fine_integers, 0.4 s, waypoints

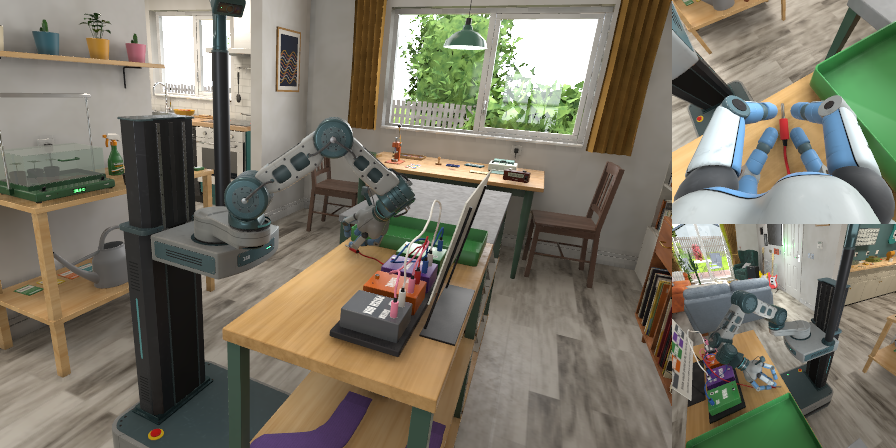R 386 275 50, -61 36 -70, 79 35 -50, 32, tips 0 -25 157, 26 0 157, 0 26 157, -26 0 157. Base. Camera 899 -949 517, -41 86 -31, 89 45 6
38645,27511,5021,-14485,-18560,1237,3222,0,-2536,15729,2558,0,15717,0,2586,15723,-2578,0,15744,0,0,0

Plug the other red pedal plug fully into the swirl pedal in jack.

38627,27642,2308,-14333,-18702,1294,3214,0,-2533,15732,2544,0,15699,0,2616,15732,-2600,0,15739,0,1,-1
